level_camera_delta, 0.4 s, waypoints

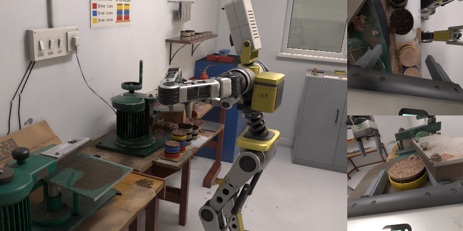R -6 558 2056, -41 0 -91, -91 0 41, 84. L 59 542 1786, 18 97 19, 73 0 -68, 100. Base. Camera 1518, 2 30 95, 100 -5 0

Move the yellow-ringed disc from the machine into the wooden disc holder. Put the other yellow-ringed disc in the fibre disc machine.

R556486493504481497516 L498481560500480500500 B500500500
